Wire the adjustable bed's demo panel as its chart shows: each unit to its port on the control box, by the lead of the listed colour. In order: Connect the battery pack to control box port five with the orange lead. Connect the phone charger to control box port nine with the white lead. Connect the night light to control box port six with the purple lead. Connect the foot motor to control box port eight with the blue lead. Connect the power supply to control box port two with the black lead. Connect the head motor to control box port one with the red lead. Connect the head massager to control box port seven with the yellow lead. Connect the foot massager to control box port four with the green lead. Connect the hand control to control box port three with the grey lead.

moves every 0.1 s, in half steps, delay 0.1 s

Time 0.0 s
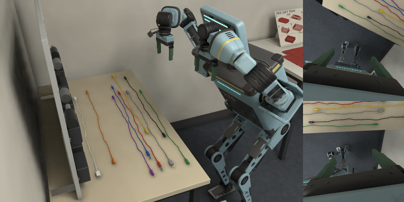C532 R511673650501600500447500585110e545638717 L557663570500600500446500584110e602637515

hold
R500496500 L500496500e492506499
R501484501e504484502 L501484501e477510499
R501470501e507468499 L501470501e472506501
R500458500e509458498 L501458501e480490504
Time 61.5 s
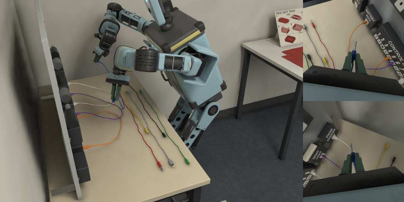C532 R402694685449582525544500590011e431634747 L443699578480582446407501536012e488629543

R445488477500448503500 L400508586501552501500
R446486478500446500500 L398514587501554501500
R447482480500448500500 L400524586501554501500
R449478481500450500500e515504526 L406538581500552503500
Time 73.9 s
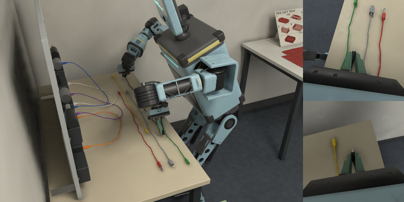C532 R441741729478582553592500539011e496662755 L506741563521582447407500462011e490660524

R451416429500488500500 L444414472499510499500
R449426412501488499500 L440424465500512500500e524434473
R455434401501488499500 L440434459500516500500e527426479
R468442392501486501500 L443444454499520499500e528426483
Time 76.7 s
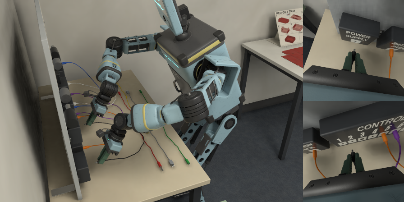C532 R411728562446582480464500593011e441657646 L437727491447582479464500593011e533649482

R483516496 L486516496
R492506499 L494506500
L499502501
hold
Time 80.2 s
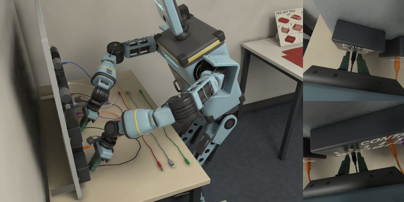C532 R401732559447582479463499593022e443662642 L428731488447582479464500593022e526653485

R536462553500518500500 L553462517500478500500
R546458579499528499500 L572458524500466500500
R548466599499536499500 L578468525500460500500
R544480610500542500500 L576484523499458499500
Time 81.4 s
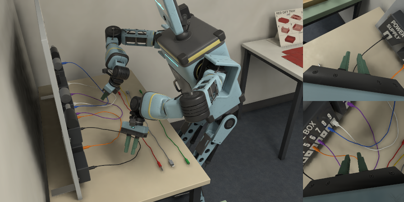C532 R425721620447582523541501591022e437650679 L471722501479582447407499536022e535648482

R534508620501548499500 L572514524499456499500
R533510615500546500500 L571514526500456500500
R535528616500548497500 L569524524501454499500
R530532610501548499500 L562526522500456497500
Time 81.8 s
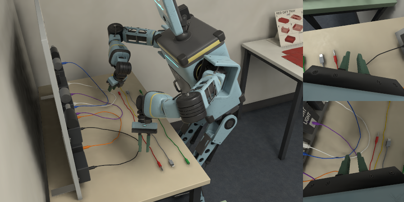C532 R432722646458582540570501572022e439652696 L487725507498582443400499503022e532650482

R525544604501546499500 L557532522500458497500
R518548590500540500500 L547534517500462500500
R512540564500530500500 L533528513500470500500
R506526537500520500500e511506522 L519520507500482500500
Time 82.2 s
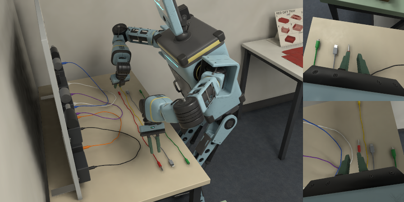C532 R438731669474582551589500545022e445659712 L499731511516582445404500472022e530656483

R503512516 L508510503500492500500
R501504504
hold
hold
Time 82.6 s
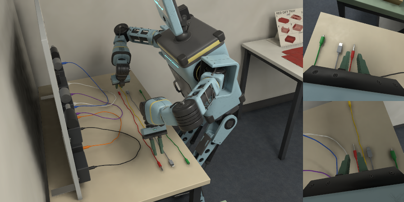C532 R439735674479582553593501537022e446659716 L502734512521582446407500464022e529658483

R498512504 L499512496
R498526510 L501526492501498499500
R496538514 L504540489
R498544515 L504548489
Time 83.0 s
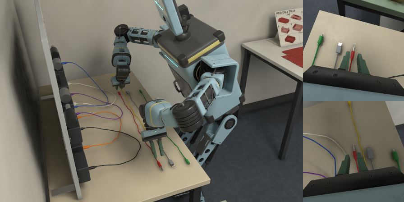C532 R439738675479582553593500537022e447661716 L502738511522582447407500463022e529660483

R496538511500500500500 L502540490
R500528506 L500526494
R499520501 L500520497
R500518500 L500518500e493502504
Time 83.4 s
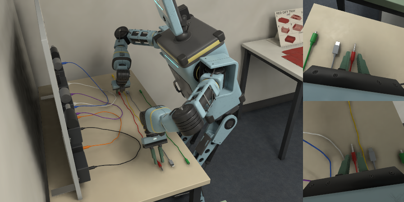C532 R438746677479582553593500537022e447665716 L502746509522582447407501463022e530664483

R500514500 L501514501
R500510500 L500508500
L500506500
hold
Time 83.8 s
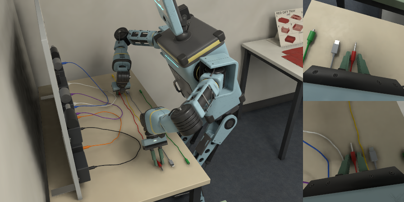C532 R438748677479582553593500537022e447666715 L503748510521582447407500463022e528665484

hold
hold
R500504500500500500478 L500504500500500500478
hold
hold
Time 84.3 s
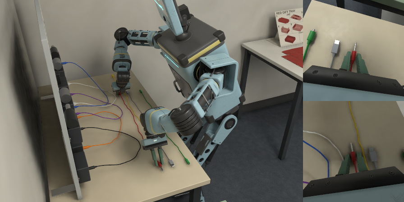C532 R439748677479582554593500537015e447666715 L503748510521582446407500463012e528665484

hold
R496500498 L499502499
R497486497 L497488500
R499466496 L496466501
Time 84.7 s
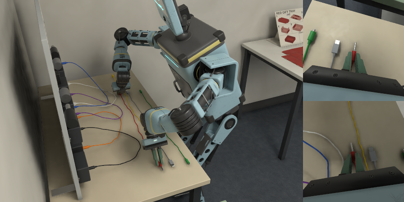C532 R438748677479582554593500537011e447666715 L503748510522582446407500463012e528665484

R502436490 L494434502
R501412486 L491412502500502500500
R497398476500498500500e499450499 L486396502500504500500
R494390466501496499500e493432483 L480386499500506500500e513434499
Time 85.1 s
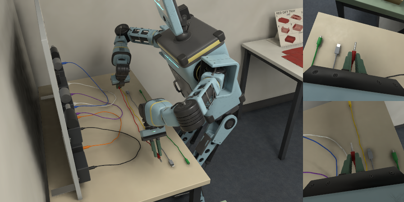C532 R438733674478582553593501537011e447661717 L501732510520582447407500464012e530658482

R489392448501490499500e487414458 L473388497499512499500e504418507
R487402431501484499500 L466396498499520499500
R486422408500474500500e481414415 L453414499500528500500e503420519
R486446390500466500500e484420397 L446434497500536500500e500434518
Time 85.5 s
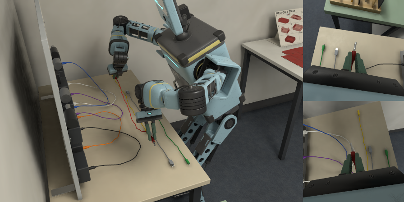C532 R436710662474582551589500546011e445645709 L494709510514582445403500476012e533643483

R486460379501460501500e485444393 L441446496500540500500
R489472376500458500500 L441458496500542500500
R488476372500456500500 L436460497499546501500
R488484375500454500500 L438464499499548501500
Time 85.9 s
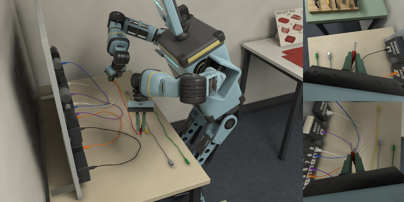C532 R433702635460582541571500570011e442632687 L481697509496582443400500507012e533633486

R488492375499450501500 L442468498500548500500
R488498377497448500500e505498427 L444472497500548500500
R488502377499448501500 L444476497500550500500
R486504382499448501500 L445476498500550500500
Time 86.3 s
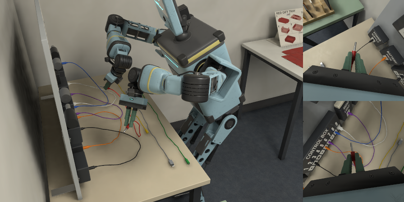C532 R430701607448582524540499591011e441631668 L468691509477582448409501542012e535631486

R487508383499448501500 L445476498500550503500
R486512384499448501500e502528451 L446480497500548503500
R484524386500448500500 L446484497500548500500
R480538390500448500500 L445488495500550500500
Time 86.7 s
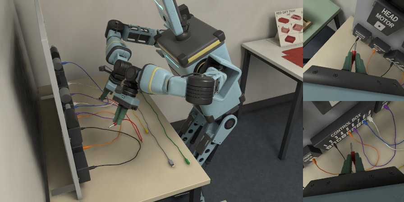C532 R428703581443582502502499600011e443634654 L456686508458582460431500572012e539632484

R475560399499452501500 L444496494500548500500
R470576412497458500500 L447500491500542500500
R469590434497468500500 L450510488500530500500
R467592457499482501500 L454516487500516500500
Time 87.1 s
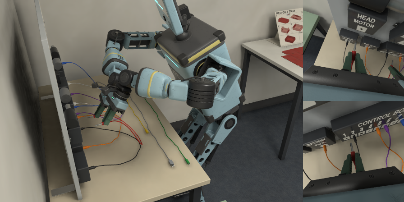C532 R423717560446582483469500595011e444645644 L444685506448582476459500591012e540635483

R469576474499492501500 L458516489500508500500
R470552484 L465512488
R475532493 L476508491
R483518496 L485504495
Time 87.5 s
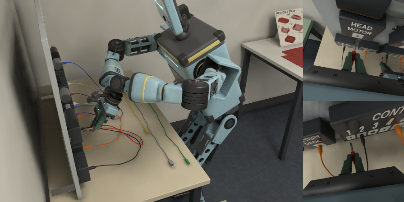C532 R416731554447582479464500593011e445656638 L435688504447582479464500593012e535637484

hold
hold
hold
hold
hold
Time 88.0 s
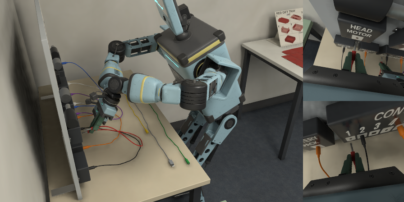C532 R415732554447582479464500593011e445658637 L434689503447582479464500593012e534638484

R499500501
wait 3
R497500500 L497500500
R493500498 L493500498
R490502498501500501500 L490500498500498500500
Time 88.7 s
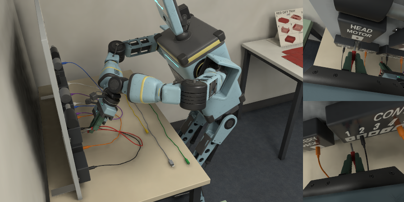C532 R415732554447582479464500593011e445658638 L434689503447582479464500593012e533638484

R492502497501502501500 L489500496
R492500497 L489500496
R490498498 L489500496
R490500498 L490500498
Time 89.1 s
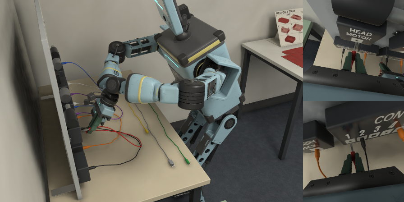C532 R413732554446582480465499594011e446659636 L432689502447582479463500593012e532638485

R490500495 L492500497
R490500495 L490500495
R489498496 L490500495
R487500498 L489500494
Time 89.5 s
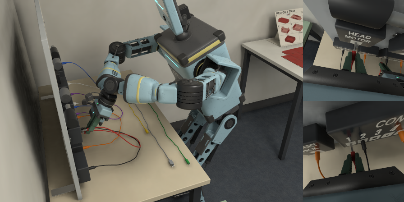C532 R411732553446582480464500593011e446660636 L430689502447582479463500593012e530638486

R487500498 L489500494
R487500498 L490500495
R486500496 L489500494
R483500496 L486500493500498503500
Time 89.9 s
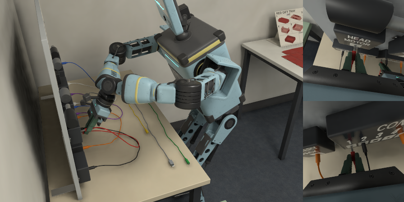C532 R409732552446582480464500593011e446660635 L428689501448583479463500593012e529638487

R483500496 L485500492
R486500496 L486500493
R483500496 L485500492e493492507
R479500494 L482500492499500501500e488494508
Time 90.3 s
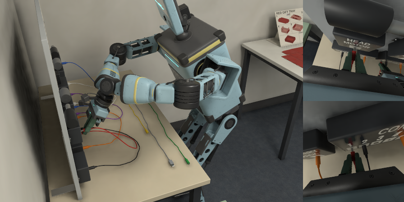C532 R407732551447582480464499593011e447661634 L426689501447582479463500593012e527639487

R476500494 L479500489
R474500491 L477500489
R474500491 L477500489
R478500493 L481500490
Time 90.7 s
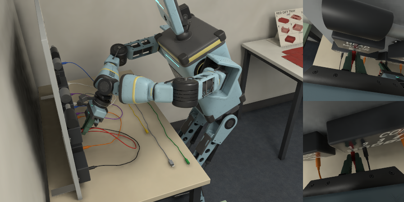C532 R405732551447582480464499593011e448662633 L424689500448583479463500593012e526638488

R479500494 L481500490
R476500494 L479500489
hold
hold
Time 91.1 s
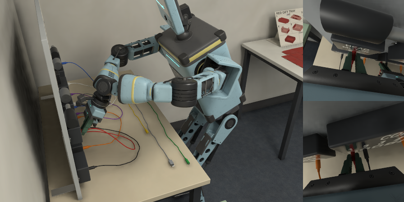C532 R405732550447583481465499594011e448663632 L424689500448583479463500593012e524638489

R483500496498500504511 L485500492498500504511
R490500498 L492500494
R494500500 L500502500
R508504501 L507504502
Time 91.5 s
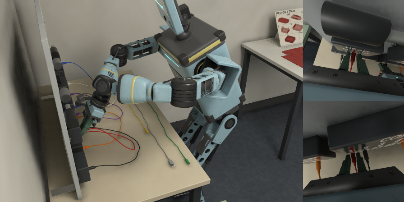C532 R403732550447582481465499594022e448662632 L423688499447582479463500593022e525638489

R508500501 L507502502
R507494505 L507498502
R513484515500502500500 L514492507500496500500
R521472530500506500500 L523484511500494500500
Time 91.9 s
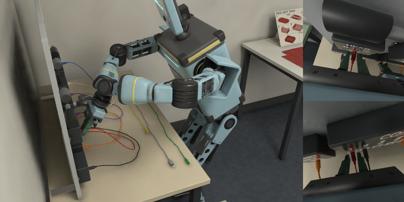C532 R405732551446582480465499594022e447661633 L424689499447582479463500593023e526638488

R537458560499512499500 L539476517500490500500
R550452590499518499500 L554472525500484500500
R551462607499522499500 L562476531500480500500e526476496
R547478616500526500500e481458575 L566488532500476500500e521476500
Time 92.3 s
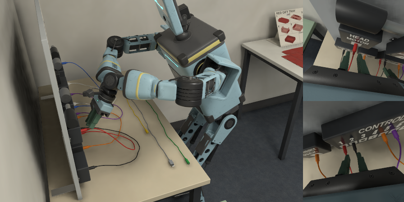C532 R412723563445582484473500596022e442652645 L432684503449582474455500589023e531635486

R539488620501528499500 L565500534501474499500
R535490618501528499500 L562506536501472499500
R532496618501530499500 L560516541500470497500
R530496618501530499500 L558518545499468499500
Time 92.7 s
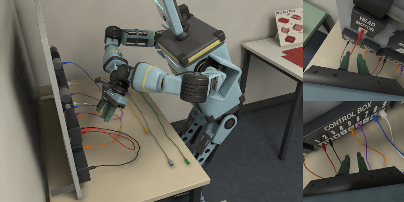C532 R422719589442581495492501600022e439645662 L446683511454582465439500579023e534631486

R527494618501530499500 L552524547500468500500
R525494616501530499500 L545528551501470499500e465488523
R520496616501530499500e505490578 L541532555501470499500e453486534
R514498618501528499500e511490581 L536534556499470499500
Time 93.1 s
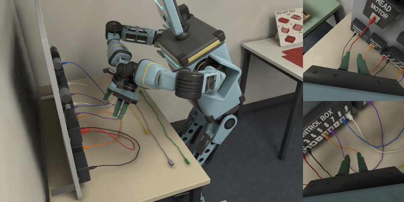C532 R428718614443582507514501599022e438643678 L458688521464582456422500563023e529629490

R507500619501530499500 L533538559500470497500
R498502622501530499500 L530538559501470499500
R488504620501530499500 L529536557500470500500
R480506622500530500500 L528538558500470500500
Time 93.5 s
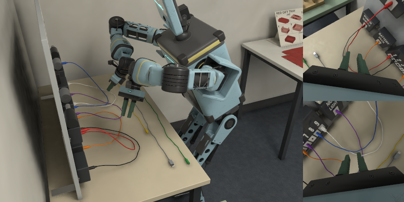C532 R429717640446582520535501594022e441642698 L465695534475582448410500544023e516629498

R476508620500528500500e546516606 L526538560500472500500
R473508620501528499500e556516600 L526538560501472499500e450500558
R473506620500528500500e565534600 L528538558501470499500e453490568
R478506623500528500500e573546595 L529538557500470500500
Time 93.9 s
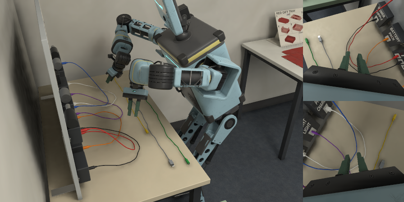C532 R424719667452582531554500584022e452646722 L471704547487582444403500523023e504631511

R481504626501528501500e580540587 L528540558500472500500
R482502625501528501500e583540576 L528544556501472499500
R488502628500528500500 L525548553503470500500
R495508630500530500500 L527552551500470500500
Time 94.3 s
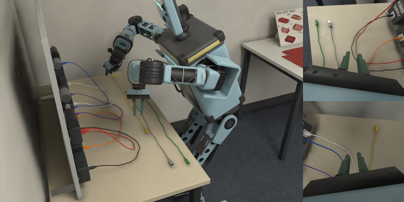C532 R420720694459582540571501570022e469655742 L477713559500582442400500501023e494635523

R502518626501530501500 L524554548500470500500
R508534618503530500500 L521556542500470500500
R508550603501530499500 L517556538500472500500
R500556585500528500500 L514554533503474500500
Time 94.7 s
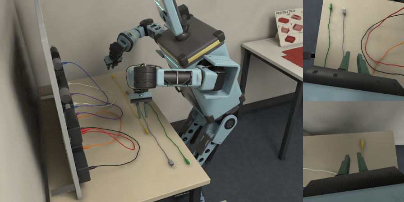C532 R420724722470582549585500552022e486663752 L483725570513582444403500477023e488645533

R496548559500520500500 L510542523503482500500
R495532534501512501500 L506526513500490500500
R496514514501506501500 L502512506500494500500
hold
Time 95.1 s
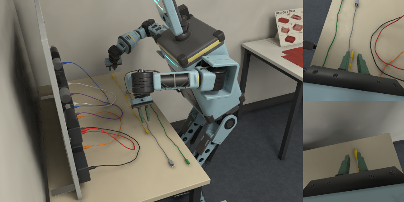C532 R420734736478582553592500538022e489664753 L485734575521582446407500464023e485653538

hold
hold
hold
R500512503 L500512497
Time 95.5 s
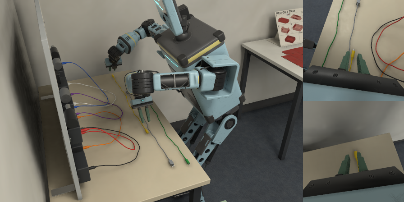C532 R420735736478582554593500537022e488664753 L485734576522582447407500462023e485654538

R501526507 L501526492
R501540513 L502540487500498500500
R499546514 L502546485e500520497
R499538508 L502538490
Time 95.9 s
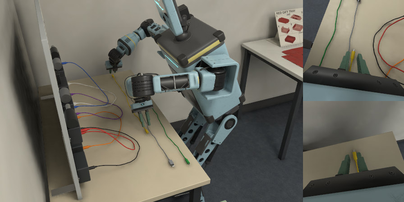C532 R420741738479582554593500537022e487664752 L486741574522582447408500462023e485657537

R498526504 L500524494
R500522503 L500520497
R500520500 L500520500
R499514499 L500516500
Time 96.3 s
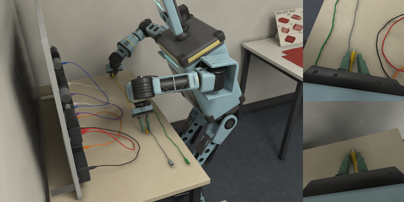C532 R420747739478582554593500537022e485664751 L486747572522582447408500462023e485660537

R500508500 L500508500
R500504500 L500508500
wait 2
R500504500 L499508501
R500504500497500500478 L499508501501500501477
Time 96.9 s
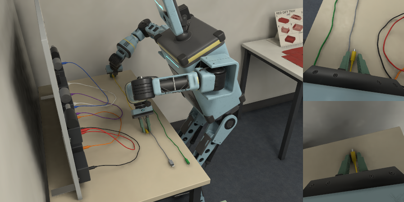C532 R420748739478581554593500538022e483663750 L486748572523582447408501462023e485661538

hold
R496504498499500501500 L496506501
hold
R496502498 L492504499
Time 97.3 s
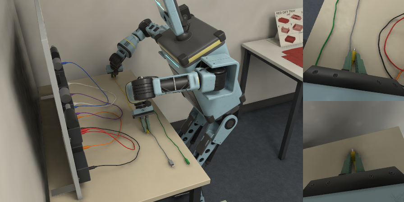C532 R421749739479582553593500537011e484664751 L486748573523582447408501462011e485662538

R495488497 L492490499
R493466493500498500500 L489470499
R494438487500496500500 L489440499
R493418480500494500500 L486416499500502500500
